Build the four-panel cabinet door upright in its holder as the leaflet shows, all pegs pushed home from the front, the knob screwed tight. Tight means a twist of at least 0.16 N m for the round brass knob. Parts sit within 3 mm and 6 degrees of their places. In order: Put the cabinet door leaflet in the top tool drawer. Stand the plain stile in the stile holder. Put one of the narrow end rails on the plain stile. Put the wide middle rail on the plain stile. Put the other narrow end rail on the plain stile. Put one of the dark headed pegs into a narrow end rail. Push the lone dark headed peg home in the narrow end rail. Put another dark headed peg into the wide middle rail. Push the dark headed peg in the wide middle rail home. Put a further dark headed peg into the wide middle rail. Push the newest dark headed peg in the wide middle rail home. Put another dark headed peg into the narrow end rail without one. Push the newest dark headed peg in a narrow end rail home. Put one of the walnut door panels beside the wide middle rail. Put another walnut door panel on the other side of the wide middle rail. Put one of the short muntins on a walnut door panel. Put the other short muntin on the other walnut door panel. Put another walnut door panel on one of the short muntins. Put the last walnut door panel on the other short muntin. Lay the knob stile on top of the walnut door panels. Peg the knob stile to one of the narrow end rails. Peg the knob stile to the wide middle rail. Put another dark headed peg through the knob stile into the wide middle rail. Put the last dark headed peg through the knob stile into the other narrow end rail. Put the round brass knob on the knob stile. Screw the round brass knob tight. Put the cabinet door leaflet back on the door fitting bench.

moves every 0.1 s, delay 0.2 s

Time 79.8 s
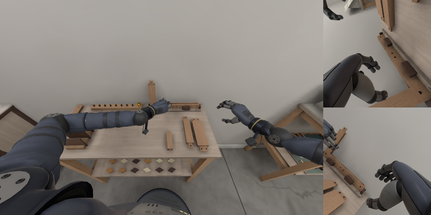C548 R581613343472576559468435569057t515511625i521583626m504583625r488584622l472586609e636557235 L505624368498547588400497499056t515489625i524418626m506418626r490460563l478461556e404587312 E512547

L551511475468501499500r500500502
L551512476468501499500r500500502l500500502
L551513476468500498500
L552513476468500498500l501500501
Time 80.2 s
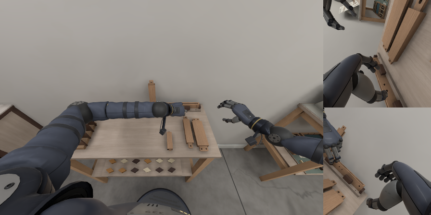C548 R581613343473576559468435569057t515511625i521583626m504583625r488584622l472586609e636557236 L524630358498579562400497500056t515489625i524418626m506418626r490460565l478461558e420584321 E512547

L551513477469500498500l501500501
L546512479472500499500
L539511481475500499500
L529508486481500498500e533506495
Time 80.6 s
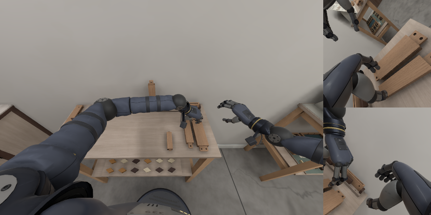C548 R581613343473576559468435569057t515511625i521583626m504583625r488584622l472586609e636557236 L546637346499598519400499501056t515489625i524418626m506418626r490460566l479461559e442584325 E512547

L520506490487500499500
L510503495493500499500
hold
hold
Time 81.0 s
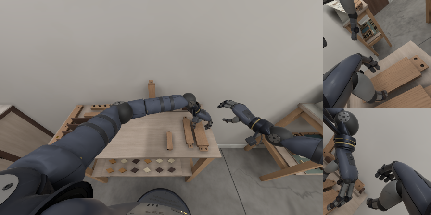C548 R581613343473576559468435569057t515511625i521583626m504583625r488584622l472586609e636557236 L558640339500600493400500502056t515489625i524418626m506418626r490460566l479461560e458586323 E512547

hold
hold
hold
hold
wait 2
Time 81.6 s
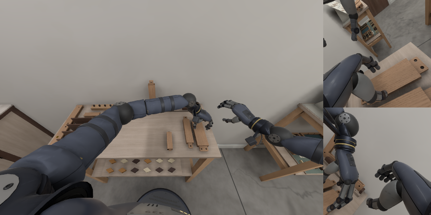C548 R581613343473576559468435569057t515511625i521583626m504583625r488584622l472586609e636557236 L558640339500600493400500501056t515489625i524418626m506418626r490460566l479461560e459587322 E512547

L501504500t500509500i500491500m500492500
R500500501 L502508500500499501500m500491500
L502510500
R500500500 L502510500
L501510500
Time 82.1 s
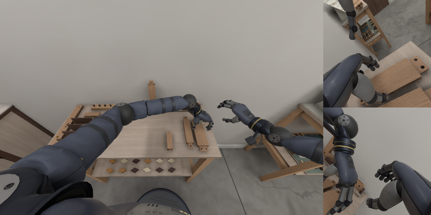C548 R581613343473576559468435569057t515511625i521583626m504583625r488584622l472586609e636557236 L559643339499600493400499501072t515497625i524410626m506409626r490460566l479461560e460588322 E512547

L500510500
L500511500
L500510500
L502506500
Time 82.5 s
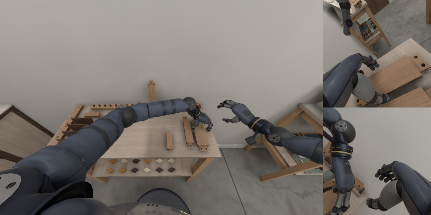C548 R581613343473576559468435569057t515511625i521583626m504583625r488584622l472586609e636557236 L559647339499600493400499501073t515498625i524409626m506409626r490460566l479461560e461589321 E512547

L503502500
L504502500
L504503500
L504503500
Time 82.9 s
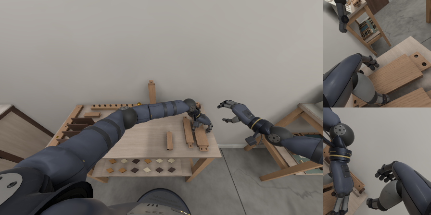C548 R581613343473576559468435569057t515511625i521583626m504583625r488584622l472586609e636557236 L560650339499600493400499501074t515498625i524409626m506409626r490460566l479461560e462591320 E512547

L504501500
L504500500t499499500
L503499500
L499499500
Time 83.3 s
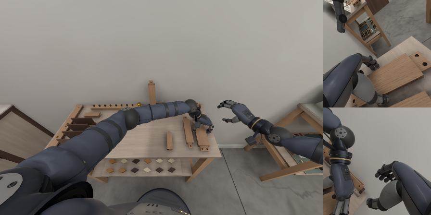C548 R581613343473576559468435569057t515511625i521583626m504583625r488584622l472586609e636557236 L562651339499600493400499501074t515498625i524409626m506409626r490460566l479461560e464591319 E512547

L495500500t500498500
L495500500t500499500
L497500500
hold
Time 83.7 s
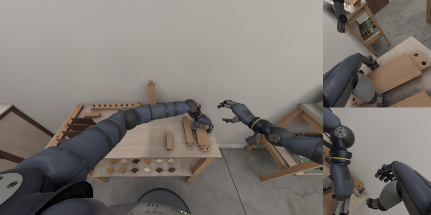C548 R581613343473576559468435569057t515511625i521583626m504583625r488584622l472586609e636557236 L561651339499600493400499501073t515497625i524409626m506409626r490460566l479461560e464591319 E512547

hold
Lt500497500i500503500m500504500
R499500500 Lt500496500i500504500m500505500
Lt500496500
Lt500496500i500504500m500505500
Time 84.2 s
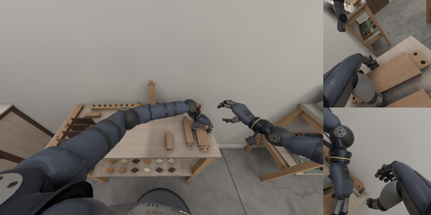C548 R581613343473576559468435569057t515511625i521583626m504583625r488584622l472586609e636557236 L561651339499600493400499501070t515496625i524411626m506411626r490460566l479461560e463591319 E512547

Lt500496500i500504500m500505500
Lt500496500i500504500m500505500
Lt500501500i500504500m500500499
Lt500496500i500501500m500502499
Lt501489500i500503500m500505499r500500498l500500498
Lt501482499i499506500m500509499r500500497
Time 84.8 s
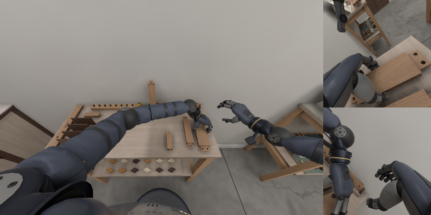C548 R581613343473576559468435569057t515511625i521583626m504583625r488584622l472586609e636557236 L561651339499600493400499501062t515493625i524416626m506416625r490460566l479461560e463591319 E512547

L500498500t501482499i499507500l501500497
L500491500t501482498i499509499m500510498r500500497
L500483500501500500500r500500497l501499498
L498476501506500500500l500500498
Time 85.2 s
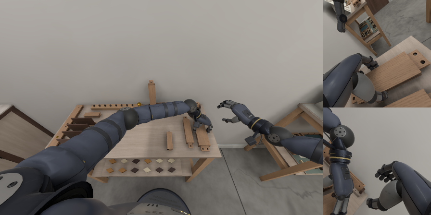C548 R581613343473576559468435569057t515511625i521583626m504583625r488584622l472586609e636557236 L561649339499600493400499501059t515490625i523416626m506417625r490460563l479461557e463591320 E512547

R500500499 L496471503511500500500m500509499r500500497l500500498e487481511
L492470508518500500500e484477513
L489472512523501501500r500499497l500499498
L485474517526501501500
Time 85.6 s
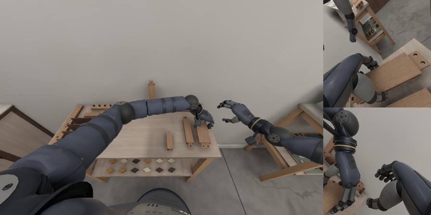C548 R581613343473576559468435569057t515511625i521583626m504583625r488584622l472586609e636557236 L560639341499600505400499500058t515490625i523417625m506417625r490460560l479460554e460586323 E512547

L481474522527501501500
L478477526528500501500t500482498r500499498l500499498
L476479529528500501500
L475480531528501501500
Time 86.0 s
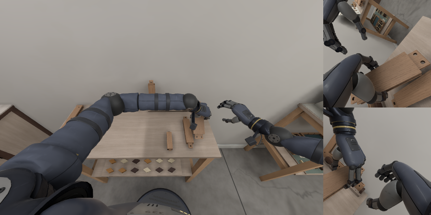C548 R581613343473576559468435569057t515511625i521583626m504583625r488584622l472586609e636557236 L553628351499590544400498501058t515490625i523417625m506417625r490459558l478459553e451578327 E512547

L474481534528501501500r499498499
L473484535528500501500
L472484536529500501500
L473483536529501501500e477506495
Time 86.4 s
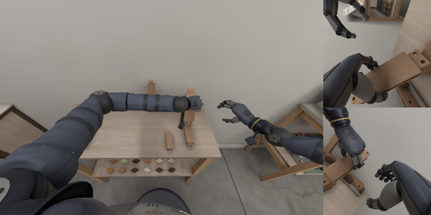C548 R581613343473576559468435569057t515511625i521583626m504583625r488584622l472586609e636557236 L542618367499564577400497501058t515490625i523417625m506417625r490458556l478458551e440576327 E512547

L474484534527501501500
L478485530524500501500
R500500500 L482488524520500501500
L488495516515500500500
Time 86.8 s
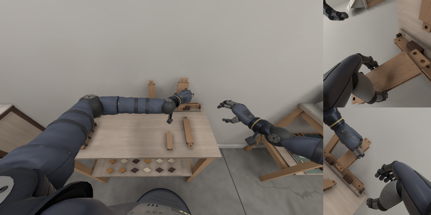C548 R581613343473576559468435569057t515511625i521583626m504583625r488584622l472586609e636557236 L530609384499524597400496500058t515490625i523417625m506417625r490457556l478458551e429581324 E512547

L493503509509500500500
L497504504
L499500502502500500500
L500499500
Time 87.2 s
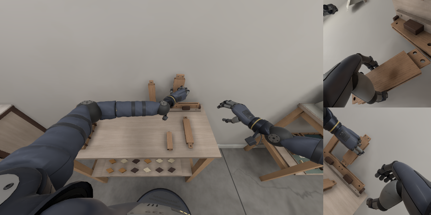C548 R581613343473576559468435569057t515511625i521583626m504583625r488584622l472586609e636557236 L526609389499509600400496500058t515490625i523417625m506417625r490457556l478458551e426585322 E512547

Lt499483498i500508500
hold
L500501501501500501500
L501503502501499502500
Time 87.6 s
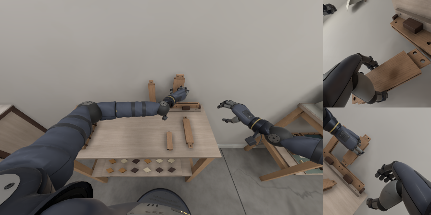C548 R581613343473576559468435569057t515511625i521583626m504583625r488584622l472586609e636557236 L526609389499508600400496500058t515490624i524417625m506417625r490457556l478458551e426585322 E512547

hold
hold
hold
L499501499500500499500
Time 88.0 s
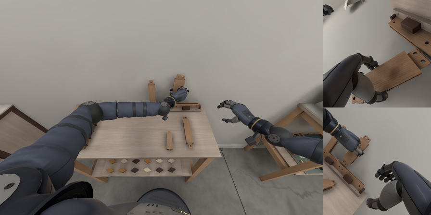C548 R581613343473576559468435569057t515511625i521583626m504583625r488584622l472586609e636557236 L526609390498507600400494499058t515490624i524417626m506417625r490457556l478458551e427586322 E512547

L499503499500500498500
L499503500
L500502500
L500502500
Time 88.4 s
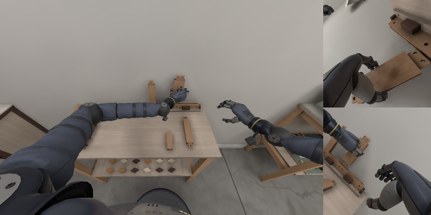C548 R581613343473576559468435569057t515511625i521583626m504583625r488584622l472586609e636557236 L526611390499507600400496499058t515490624i524417626m506417625r490457556l478458551e427587322 E512547

L501501499
L501500499
L502500500
L502501500
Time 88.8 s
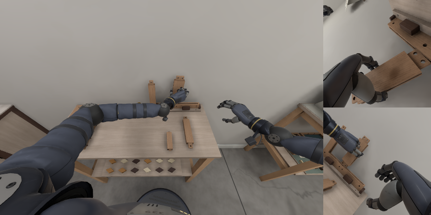C548 R581613343473576559468435569057t515511625i521583626m504583625r488584622l472586609e636557236 L526611390499507600400496499058t515490624i524417626m506417625r490457556l478458551e427587322 E512547

hold
L500501499500500499500
L498502500500500497500
L496503500500500497500
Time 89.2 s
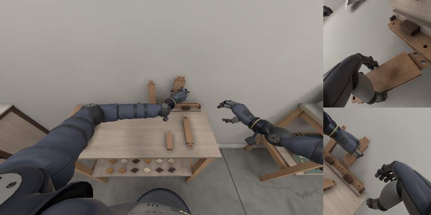C548 R581613343473576559468435569057t515511625i521583626m504583625r488584622l472586609e636557236 L527612390499507600400496499058t514490624i524417626m506417625r490457556l478458551e428588322 E512547

L495503500500500497500e494503497
L495503500501500496500e495503497
L496503499t502482498i499507499e496504497
L497502499500500499500
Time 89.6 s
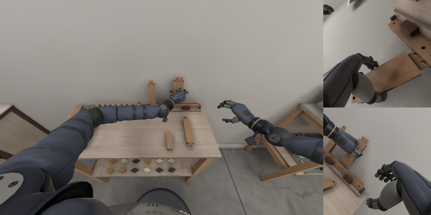C548 R581613343473576559468435569057t515511625i521583626m504583625r488584622l472586609e636557236 L525613390499507600400501499058t514490624i524417626m506417625r490457556l478458551e427589320 E512547

hold
L500499500
hold
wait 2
L500504499
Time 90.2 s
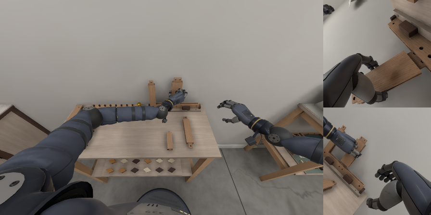C548 R581613343473576559468435569057t515511625i521583626m504583625r488584622l472586609e636557236 L524614390499507600400503499058t515490624i524417625m506417625r490457556l478458551e426591320 E512547

L500508498501500499500
L500510498
L500509498502500500500
L500505499
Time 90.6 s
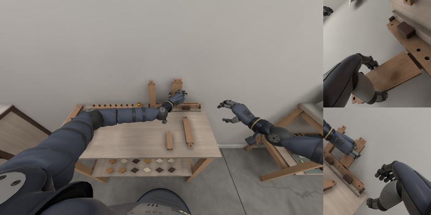C548 R581613343473576559468435569057t515511625i521583626m504583625r488584622l472586609e636557236 L524616390499506600400503499058t515490624i524417625m506417625r490457556l478458551e426592319 E512547

L500502499
hold
hold
hold
Rt500497500i501503500m500502500r500499499
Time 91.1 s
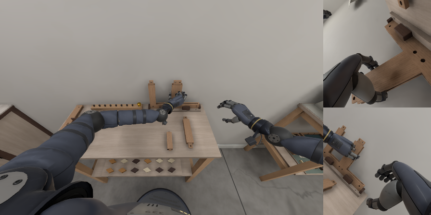C548 R581613343473576559468435569057t515511625i521583626m504583625r488584622l472586609e636557236 L524618389499505600400503499058t515490624i524417625m506417625r490457556l478458551e427594318 E512547

Rt500491501i501510501m501508501r500484495l501495500
Rt500483500i502515501m501515501r501464478l504472494
Rt500481498i502518498m502519500r502462460l507454472
Ri502512497m502515499r502474456l505463457
Rt500493498i501506498r501491471l502484459
Rr501499488l501498480
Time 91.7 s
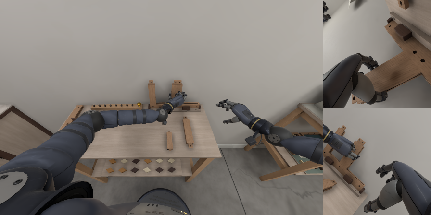C548 R581613343473576559468435569089t515494625i523600626m505598626r489548599l477555601e636557236 L524618389499505600400503499058t515490624i524417625m506417625r490457556l478458551e427594318 E512547

Rm500501500r500500497
Rr500500498l501500498
Rr500500498
Rr500500498
Rr500500498l500500499
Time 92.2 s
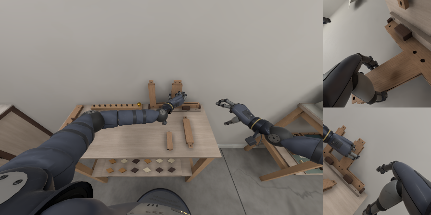C548 R581613343473576559468435569096t515488623i524604625m507606625r490539569l479538562e636557236 L524618389499505600400503499058t515490624i524417625m506417625r490457556l478458551e427594318 E512547

hold
hold
Rr500501499l500501499
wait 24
Lt503478497i500510499m499511498
Re500505497 Lt504467494i499515499m499517497
Re500510495 Lt504466493i499516499
Re500512494 Lt504464492i499518498m500519496
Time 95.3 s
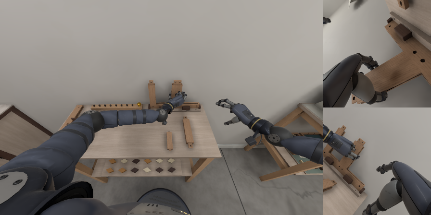C548 R581613343473576559468435569096t515488623i524604625m507606625r490540567l479539559e636557236 L524618389499505600400503499058t515490624i524417625m506417625r490457556l478458551e427594318 E512547

Re500512494 Lm500519496
Re500512493
Re499512495
Re499511495
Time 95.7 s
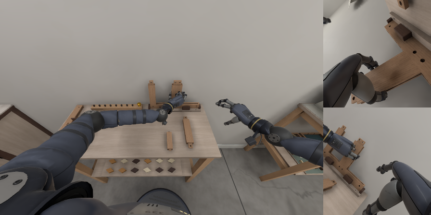C548 R581613343473576559468435569096t515488623i524604625m507606625r490540567l479539559e636563233 L524618389499505600400503499057t515489624i524418626m506417625r490457556l478458551e427594318 E512547

Re499512495
Re499512494
Re499511494
R498500500499499500500t500509502i500496501m500496500e498511497 Lt503473495i499514498m500514497
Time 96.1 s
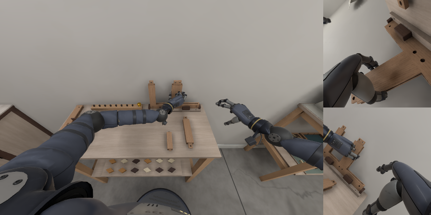C548 R581613343473576559468435569096t515488623i524604625m507606625r490540567l479539559e635568230 L524618389499505600400503499057t515489624i524418626m506417625r490457556l478458551e427594318 E512547

R495502500498497498500t500517502i500488501m500488500e496519497 Lt501491500i500505500m500505500
R492505500497494496500m500488500e494525498 Lt500501500i500499500m500499500
R488509499496490494500t500511500i500494499m500488500e493523504 Lt500502500i500498500m500498500
R482511499495486493500t499509499i500493499m500488500 Lt500502500i500497500m500497500
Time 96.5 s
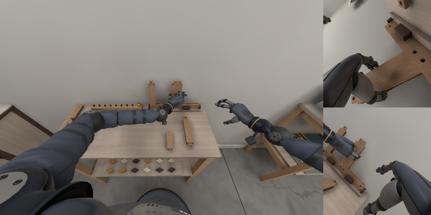C548 R580613343472577557466437569089t515496625i523598627m506601625r490540567l479539559e634573229 L524618389499505600400503499058t515490624i524418625m506417625r490457556l478458551e427594318 E512547

R477514499493482491500t499509500i500491500m500488500 L500500493t500503500i500496500m500496500
R473517499491479489500t500504500i500490500m500495500 L500500481t501510500i500490500m500490500r500502504l501502502
R471518499490477488500t500503500i500496500m500496500 L499496474497499499500t501507500i500492500m500492500r500501503l501502505
R469518498490477488500t500498500i500501500m500499500 L498491475493497497500i500497500m500497500r500502507l500501504
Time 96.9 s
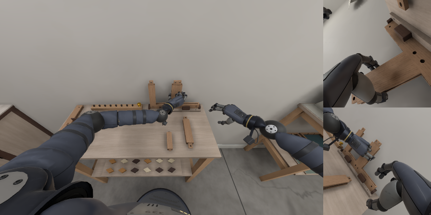C548 R573619342471585544445447565060t515510624i523586626m506585625r490540567l479539559e631582234 L524619388499505600400503499065t514493624i524414626m506414626r490457556l478458551e426595318 E512547

R470518498491477488500t500506499i500498499m500495499r500500499 L498485480487494494500t500499500r500500504l500501503e497491505
R470519498491477487500t500499500i500500499m500499500 L498480486481492492500t500499500r500500504l500500502
R470519498490477487500t501508499i500495499m500496499l500500499 L497476489478491491500r500500502
R470519498490478488500t500499500i500499500m500501500l500500501 L496474489476490490500r500500502l501500502
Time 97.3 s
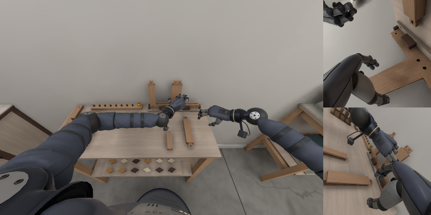C548 R560627341476595522418468547054t515512625i523583626m506581625r490540566l479539559e626586250 L524615378495516599400508494078t515500625i524407626m506407626r490459562l478460556e424594318 E512547

R471518498491479489500l500500501 L495473489474489490500r500500502
R475515498492482490500 L496473489474489490500l500500502
R481512499494486492500 L496473489475490490500r500501501l500500502
R486509499496489494500 L496474490475490489500e506483508
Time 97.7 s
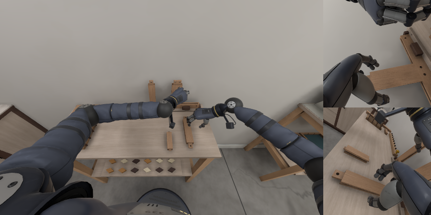C548 R547636339489599501402489519050t515515624i523580625m506580625r490540566l479539560e615587269 L521606372486551585405516475077t515499625i524408626m506408626r490459565l479461558e425587321 E512547

R491505499498493496500 L496474490474490489500
R496502499 L496474490474489490500
L495474490475489490500
L495475491475490490500
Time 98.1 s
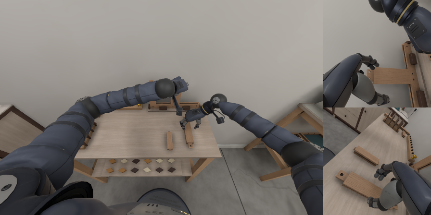C548 R541640339500600493400500502051t515514624i523580625m506580625r490540566l479539560e606587278 L519595367486581557413516454077t515499625i524408626m506408626r490460566l478461560e428580324 E512547

L495478492477491490500
L495481493479491492500
L495484495483493494500
L497488496488495495500
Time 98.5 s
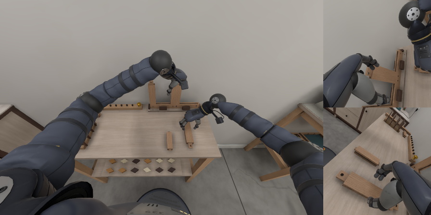C548 R541640339500600493400500502051t515514624i523580625m506580625r490540566l479539560e606587278 L517584361494598517424507435077t515499625i524408626m506408626r490460566l478461560e431575327 E512547

L498493497492497497500
hold
hold
R500502500
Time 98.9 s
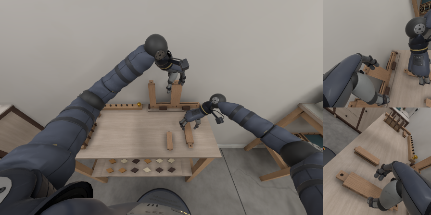C548 R541640339500600493400500502051t515514624i523580625m506580625r490540566l479539560e606587278 L516580359500600501429500430077t515499625i524408626m506408626r490460566l478461560e432574327 E512547

R500510500499500500500
R500519499
R500523499
R500520500
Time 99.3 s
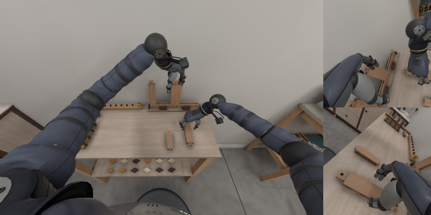C548 R541642339500600493400500502051t515514624i523580625m506580625r490540566l479539560e606588278 L516580359500600500429500430077t515499625i524408626m506408626r490460566l478461560e432574327 E512547

R500512500
hold
L500500499
hold
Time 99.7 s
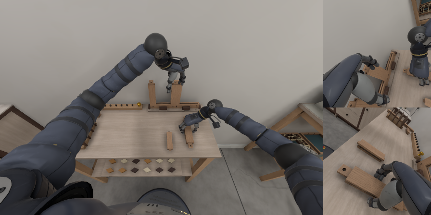C548 R541650338500600492400500502051t515514624i523580625m506580625r490540566l479539560e604591278 L516580359499600500429500430077t515499625i524408626m506408626r490460566l478461560e432574327 E512547

Rt500504500i500496500m500496500
Rt500505500i500495500
Rm500496500
Rt500504500i500496500m500496500
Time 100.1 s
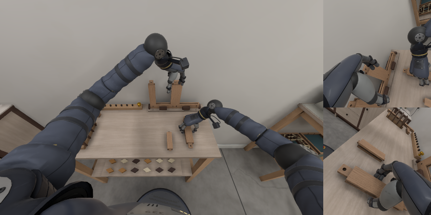C548 R541650338500600492400500502050t515514624i523579625m506580625r490540566l479539560e604591278 L516580359499600500429500430077t515499625i524408626m506408626r490460566l478461560e432574327 E512547

Rt500504500i500496500m500496500
Ri500496500m500496500
Rt500501500i500501500m500500501
Rt500507499i500498500m500498500r500500499l500500499
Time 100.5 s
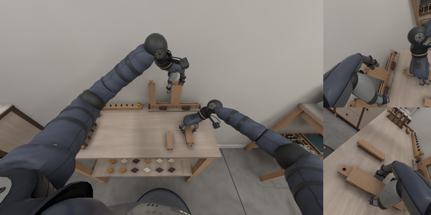C548 R541650338500600492400500502040t515519624i523574625m506574625r490540566l479539560e604591278 L516580359499600500429500430077t515499625i524408626m506408626r490460566l478461560e432574327 E512547

Rt501514497i500494499m500495498r500500497l500500497
Rt501517496i499492498m500492497l501500497
R500498500r500500497
R500491500t501517497i499491499m499491498r500500497l501501498
R498482498500499501500l500500498
R490476489499498506500r500500497l500500498
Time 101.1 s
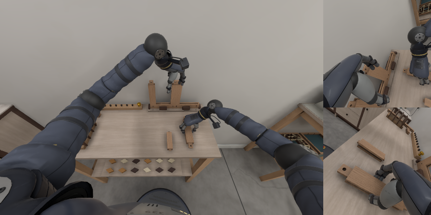C548 R541650338500600492400500502037t515521624i523573625m507574625r490540563l479539557e604591278 L516580359499600500429500430077t515499625i524408626m506408626r490460566l478461560e432574327 E512547

R480474479497496512500i499491498r500500497l500500498
R471475469495494517500
R465476463494493521500r500501498l500501498
R464474462494493524500
